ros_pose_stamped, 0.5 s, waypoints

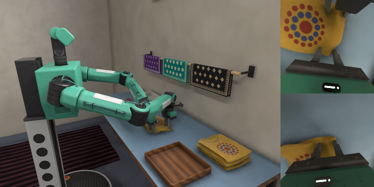R 705 -107 22, 0 1 -100, 25 -97 -1, 40. L 581 -131 20, 26 8 -96, 25 -97 -2, 38. Base. Camera 278 -1190 637, 20 93 -31, 98 -22 -3
right_pose: {position: {x: 0.7050, y: -0.1070, z: 0.0215}, orientation: {x: -0.992, y: -0.127, z: -0.003, w: 0.006}}
right_gripper: {position: 0.0403}
left_pose: {position: {x: 0.5814, y: -0.1307, z: 0.0202}, orientation: {x: -0.983, y: -0.122, z: -0.135, w: 0.025}}
left_gripper: {position: 0.0382}
base: {forward: 0.0000, left: 0.0000, turn_left: 0.000}

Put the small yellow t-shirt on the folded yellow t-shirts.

right_pose: {position: {x: 0.7040, y: -0.1037, z: 0.0204}, orientation: {x: -0.992, y: -0.127, z: -0.002, w: 0.006}}
right_gripper: {position: 0.0225}
left_pose: {position: {x: 0.5802, y: -0.1270, z: 0.0184}, orientation: {x: -0.983, y: -0.122, z: -0.135, w: 0.020}}
left_gripper: {position: 0.0299}
